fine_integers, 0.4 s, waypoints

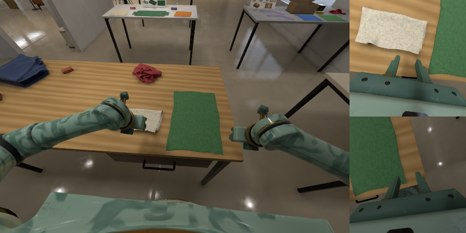R 382 -230 964, 42 -2 -91, -5 -100 0, 41. L 406 186 965, 42 -3 -91, -6 -100 0, 41. Base. Camera 122 4 1421, 60 5 -80, 8 -100 0
38184,-22961,96394,30601,-784,6676,4100,40599,18594,96508,30512,-971,6757,4134,0,0,0

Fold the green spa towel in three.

38141,-22838,96448,30579,-778,6679,4100,40567,18713,96504,30493,-967,6762,4134,-273,-4004,-58
